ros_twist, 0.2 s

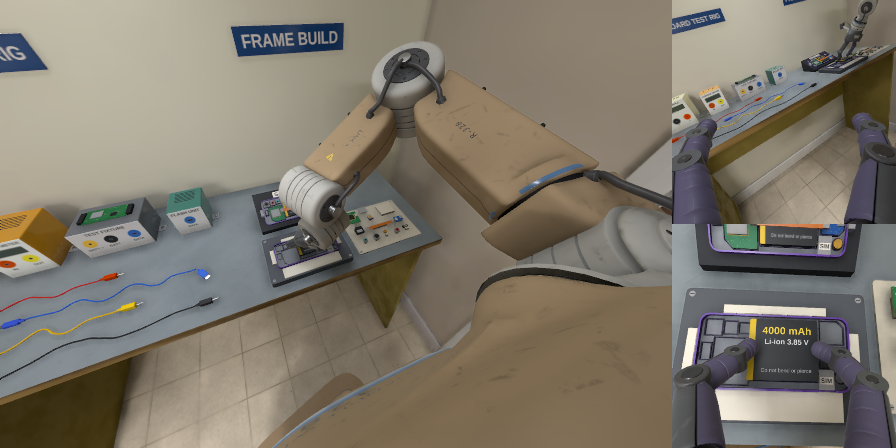R 442 -227 870, 56 -15 -82, -25 -97 0, 51, tips 0 -33 146, 0 35 147. L 171 484 980, 72 -70 -7, -69 -68 -25, 126, tips 0 75 146, 0 -74 147. Base. Head -37 45. Camera 87 -47 1332, 56 -42 -71, -60 -80 0

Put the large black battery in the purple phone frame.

right_twist: {linear: {x: -0.004, y: -0.004, z: -0.018}, angular: {x: 0.00, y: -0.03, z: -0.03}}
right_gripper: {position: 0.036}
right_thumb: {thumb_x: 0.000, thumb_y: 0.000, thumb_z: 0.000}
right_index: {index_x: 0.000, index_y: 0.000, index_z: 0.000}
left_twist: {linear: {x: 0.000, y: 0.000, z: 0.000}, angular: {x: 0.00, y: 0.00, z: 0.00}}
left_gripper: {position: 0.126}
left_thumb: {thumb_x: 0.000, thumb_y: 0.000, thumb_z: 0.000}
left_index: {index_x: 0.000, index_y: 0.000, index_z: 0.000}
cmd_vel: {linear: {x: 0.000, y: 0.000}, angular: {z: 0.00}}
head: {pan: 0.00, tilt: 0.00}
